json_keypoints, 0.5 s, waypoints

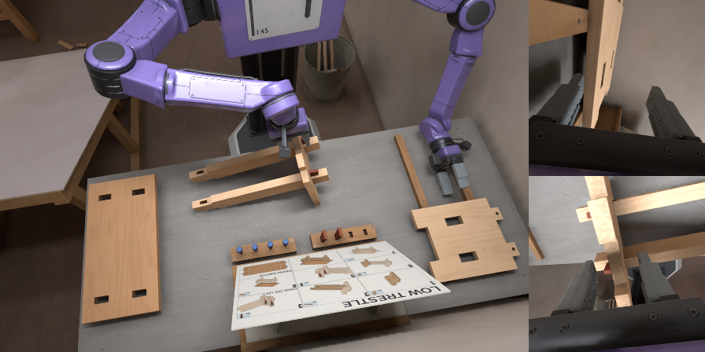R 415 -33 254, 1 23 -97, -5 -97 -23, 52. L 581 441 71, 99 -5 -13, 13 -1 99, 80. Base. Camera 819 -171 1031, -39 4 -92, 20 98 -4
{"right": {"points": [413.1, -61.0, 371.1, 416.5, 1.9, 262.8, 413.1, -68.4, 246.0]}, "left": {"points": [462.6, 446.7, 86.5, 587.8, 440.2, 120.7, 575.1, 441.6, 21.8]}, "base": [0.0, 0.0, 0.000]}

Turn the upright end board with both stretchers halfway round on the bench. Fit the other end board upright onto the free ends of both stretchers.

{"right": {"points": [413.8, -49.6, 325.6, 416.0, 14.3, 217.8, 413.8, -55.9, 200.4]}, "left": {"points": [499.3, 443.8, 71.0, 625.0, 438.5, 103.7, 611.1, 438.7, 4.9]}, "base": [-0.1, 0.0, 0.000]}
